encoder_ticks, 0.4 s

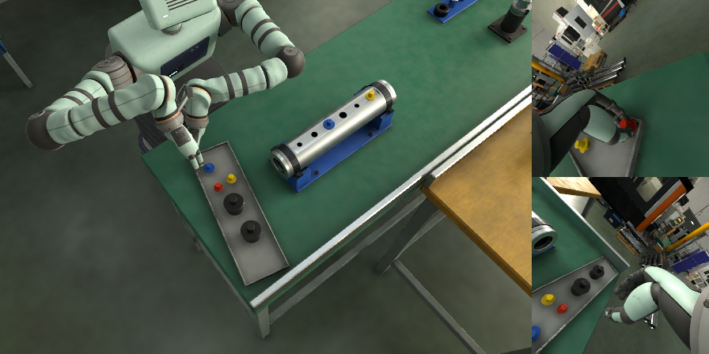R joints 135 85 -77 114 -126 110 -148, 537 -224 222, 0 0 -100, 99 -15 0, 25, tips 13 20 105, 17 58 105, 4 58 105. L joints 113 21 -70 107 88 -88 87, 420 -174 30, 0 0 -100, -61 80 0, 11, tips 12 -25 105, 18 -50 106, 3 -48 106. Torso joints 89. Base. Camera 1072 -430 1178, -35 29 -89, 66 75 -2
3587,3013,1172,3347,614,3301,362,25,13,20,105,17,58,105,4,58,105,3338,2291,1249,3268,3045,1051,3038,11,12,-25,105,18,-50,106,3,-48,106,89,0,0,2048

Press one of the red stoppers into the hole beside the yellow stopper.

3586,3010,1172,3345,613,3300,364,25,13,20,105,17,58,105,4,58,105,3358,2346,1278,3289,3102,1042,3014,0,13,-30,103,18,-48,105,4,-45,104,89,0,0,2048
